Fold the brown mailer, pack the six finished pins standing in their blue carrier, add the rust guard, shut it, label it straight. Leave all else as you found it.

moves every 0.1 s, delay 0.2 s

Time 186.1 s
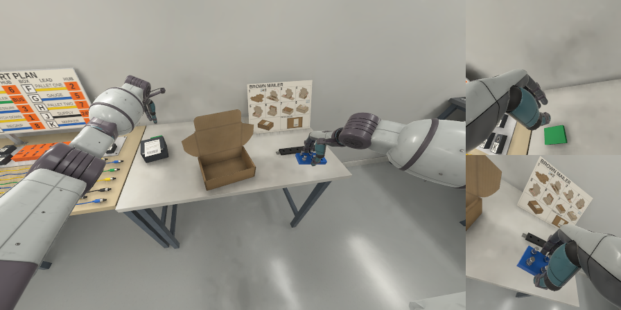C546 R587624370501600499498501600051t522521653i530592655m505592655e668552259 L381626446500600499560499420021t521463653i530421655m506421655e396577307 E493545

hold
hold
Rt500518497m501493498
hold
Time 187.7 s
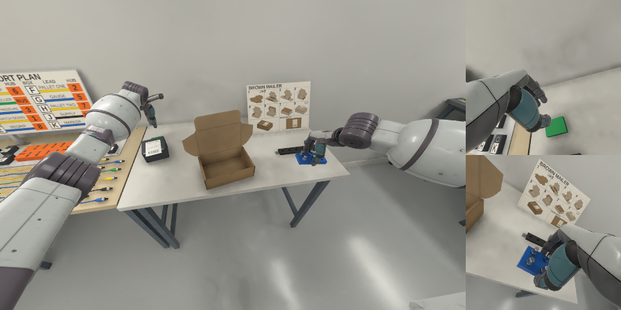C545 R587623372500600500498500600051t521521653i530592655m506592655e667552262 L380629443501600498552498414033t521469653i530415655m506415655e392581307 E493545

L499511493499505499500t500505500i500496500m500495500
L499510493499505499500t500502500i500499500m500499500
L499510494499506500500t500505500i500496500m500496500
L500512494499505499500t500501500i500498500m500499500
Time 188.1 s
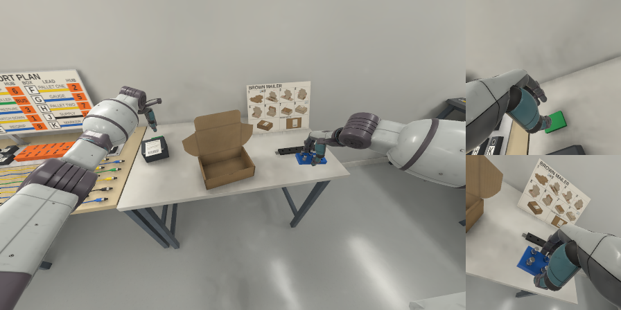C545 R587623372500600500498500600051t521521653i530592655m506592655e667552262 L380634440502600497544496410041t521472653i530412655m506411655e389585304 E493545

L500517494499504499500t500504500i500495500m500496500
L500522494499503499500t501506500i500494500m500494500
L500526495
L501528497
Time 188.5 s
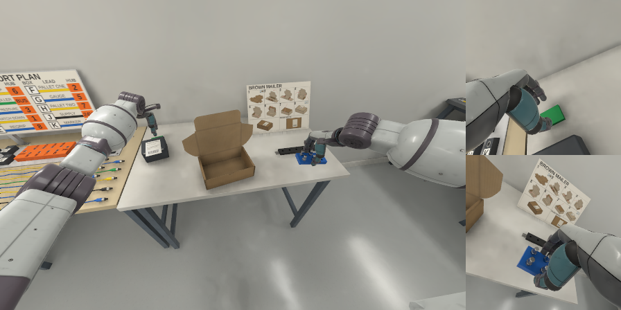C545 R587623372500600500498500600051t521521653i530592655m506592655e667552262 L380639438502600495539495408047t521475653i530408655m506408655e388587302 E493545

L501527498
L501521500
L499512500
hold
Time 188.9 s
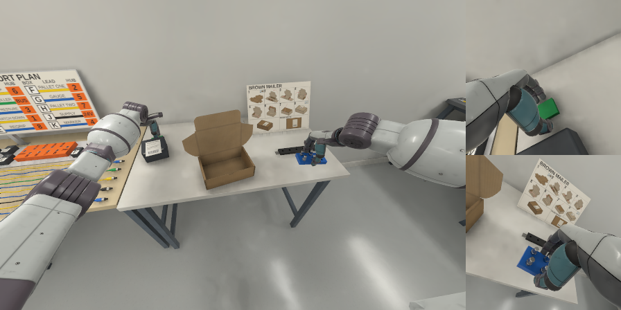C545 R587623372500600500498500600051t521521653i530592655m506592655e667552262 L380651437502600495538494408056t522480653i530404655m506404655e390592301 E493545

Rt502518497
L500500499t500496500i500503500m500503500
Lt500492500i500506500m500506500
Lt500490500i500509500m500509500
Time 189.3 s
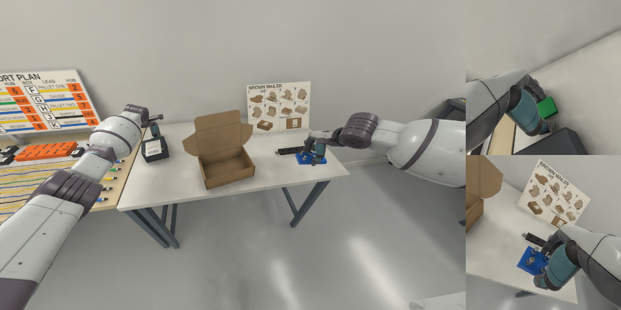C545 R587623372500600500498500600051t522521653i530592655m506592655e667552262 L380652437502600495538494408054t522479653i530405655m506404655e391592301 E493545

Lt500489500i500511500m500510500
Lt500501500i500504500m500504500
Lt500491498i500506498m500502498
Lt501479495i499511497m500504498
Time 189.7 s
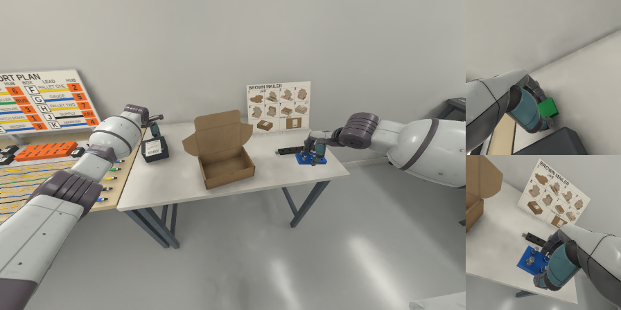C545 R587623372500600500498500600051t522521653i530592655m506592655e667552262 L380652437502600495538494408041t522474654i530412655m506412655e390592301 E493545

Lt502472493i499514496m500506497
L500497500t502475493
L500487501t503474494i500517496m501510498
L499473501e492489500
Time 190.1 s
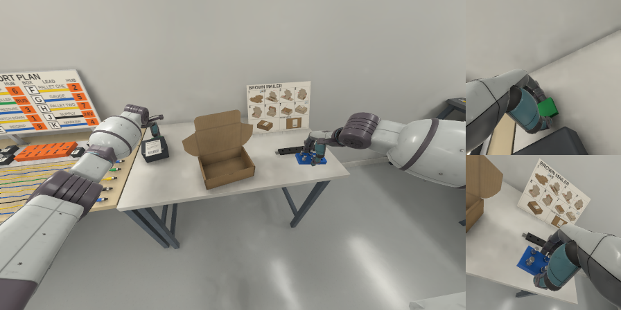C545 R587623372500600500498500600051t522521653i530592655m506592655e667552262 L380652437502600495538494408039t521471653i529412655m505411654e390592301 E493545

L499456501e488483501
L499445500
L501439500
L500446500
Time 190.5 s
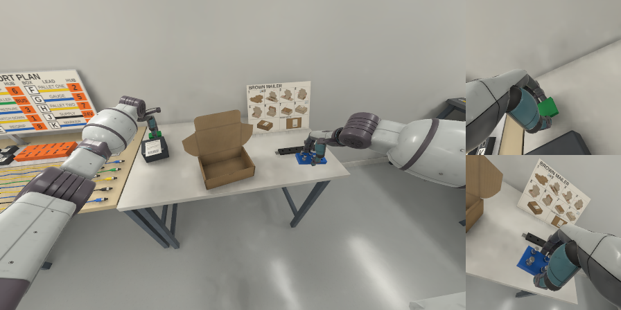C545 R587623372500600500498500600051t522521653i530592655m506592655e667552262 L380636437502600495538495408039t522471653i530412655m506412655e386586301 E493545

L500468500
hold
hold
hold
